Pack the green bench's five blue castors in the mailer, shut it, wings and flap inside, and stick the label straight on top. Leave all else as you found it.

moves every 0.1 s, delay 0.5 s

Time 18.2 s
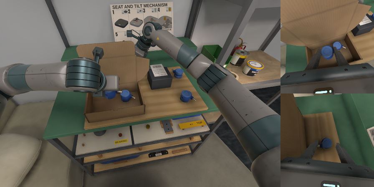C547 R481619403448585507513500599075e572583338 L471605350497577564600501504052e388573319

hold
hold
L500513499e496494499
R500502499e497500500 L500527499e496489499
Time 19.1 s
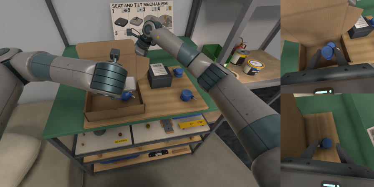C547 R481617403448585507513500599075e572582338 L479605349491576565599500513052e405563328

R494512499 L500516499
hold
hold
R500501499
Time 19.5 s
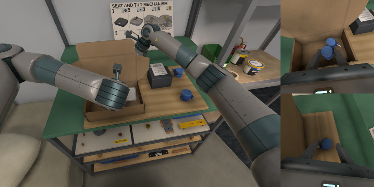C547 R479622404448585507513500599075e570584338 L479619349491575565599500513052e405560328

R500501499501500500465 L500501499500500500513
hold
R501500499
R501500499500500500500
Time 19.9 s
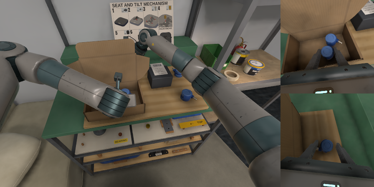C547 R477627404448585507513500599075e568587337 L479625349491575565599500513052e406558329

hold
hold
hold
hold
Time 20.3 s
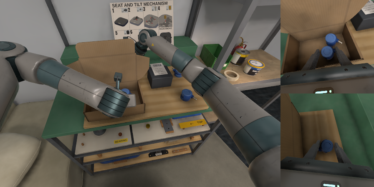C547 R476627404448585507513500599052e568587337 L479625349492576565599500513065e406558329

hold
hold
L500501499
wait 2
R502489499 L500490499
R506477500 L499479499500501500500
R519465501500499499500 L496471499500506501500
R533460502 L492469500499512502500
R547458501500498498500 L485470501497517503500e455465477
R555460499499498498500 L480470503497521503497e443466468
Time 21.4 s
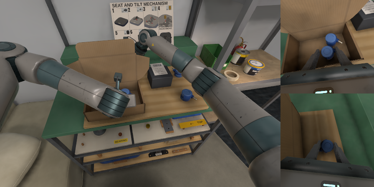C547 R476627404448585507513500599052e568587337 L479625349492576565599500513065e405559329

R561464493500498498500 L476471503496523503500e436469460
R564470486500498498500 L472472503496524503500e433474453
R565476477500498498500 L470472504496524502500e434478447
R563482469500498498500 L468472504497524502494e439482444
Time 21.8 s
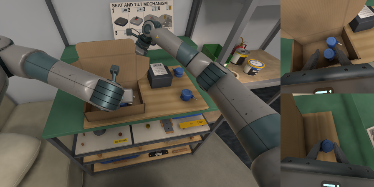C547 R483616405449586507513500599052e571582338 L477617349496576565600501505065e402553327

R556489457 L467472504497523503500e443484444
R547494447 L467471503497524503497
R530498439 L467471502496524503500
R513501436 L466470502496524503496
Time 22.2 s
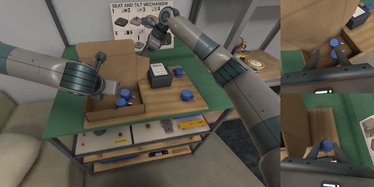C547 R502605403451587506511499599052e585577337 L469608350509579561598505480062e383543316

R490503438 L466470502496524503500
R470505444 L465470502497524503496
R452505453499499501500 L466469504497524503500
R440505461 L466470505497524503497
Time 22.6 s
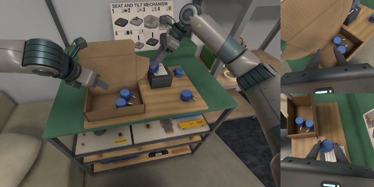C547 R520601390452587506510498600052e604578331 L458599352521582553589506455053e364538298

R434504469499499502500 L466472508496524503500
R431504475500499502500 L467475510496524503500
R430503478500499503500 L468481514496524503500e503496504
R429504481 L469488518496524503500
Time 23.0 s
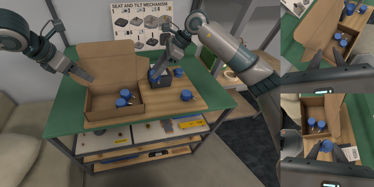C547 R517602371452588506510498600052e613582326 L447589353531585543574507433045e353537284

R429504484500500503500 L472497520496524503500
R431504486 L476504519496523503497
R440503489500499502500 L483509514497520502500
R453502492500499502500 L489511509498516502500
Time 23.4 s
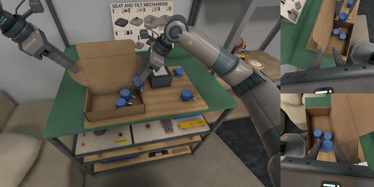C547 R496603361451587505508499600052e602584331 L436580356538588530554505416042e350537278

R471501495 L495508504499510502500
hold
R496500498
hold
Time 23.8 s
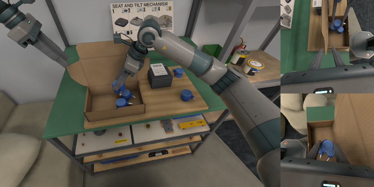C547 R473605356449586504508500600052e584585336 L427579363542590514530502405039e353537282

L501500499500500500500
hold
hold
hold
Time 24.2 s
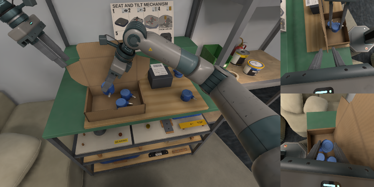C547 R463605355448585504507500600052e574585337 L425581364542591508519500402039e355538286

hold
hold
hold
R502500499
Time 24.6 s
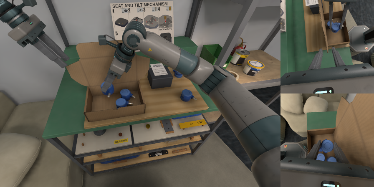C547 R463605355448585504507500600052e574585337 L425581364542591508518500402039e355538286

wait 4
R501513500
R500526501
R500540501e501526492
R501547501
R501546500
R501541499
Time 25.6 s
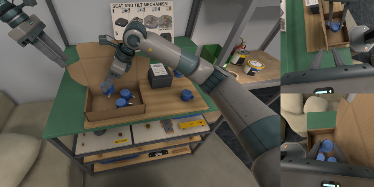C547 R463605355448585504507500600052e574585337 L425581364542591508518500402039e355538286

R501528499
R501516499500500500513
hold
hold
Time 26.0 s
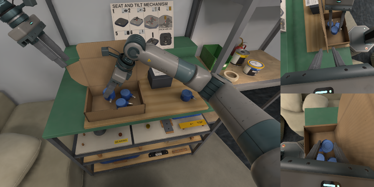C547 R463617355448585504507500600052e574592335 L425581364542591508518500402039e355538286

hold
R501501499
hold
hold
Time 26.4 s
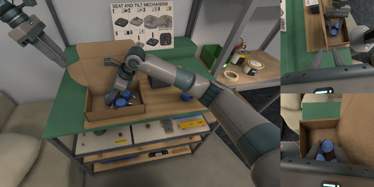C547 R463626355448585504507500600064e575598333 L425581364542591508518500402039e355538286

R501489499
R503479499500501500500
R508473501501506500500
R515474503500511500500
R525478505500517500500
R534481506500521500500
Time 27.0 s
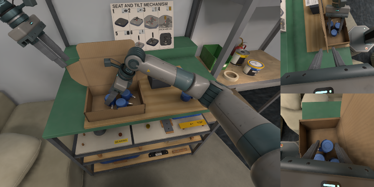C547 R463627355448585504507500600065e576598333 L425581364542591508518500402039e355538286

R542485506501524500500
R547488506501525500500
R550490505500525500500
R552493504500525500503
